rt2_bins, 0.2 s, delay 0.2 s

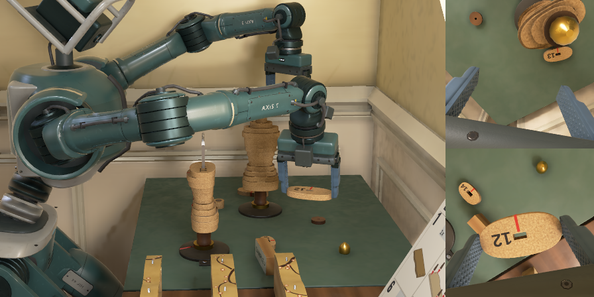R 542 -228 171, 10 24 -97, 93 -37 0, 91. L 539 131 271, 0 0 -100, -70 72 0, 92. Base. Camera 318 -1600 644, 4 96 -27, 100 -4 0

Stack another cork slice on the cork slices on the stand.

0 104 135 150 128 127 186 52 128 128 128 128 128 128 42 128 128 128
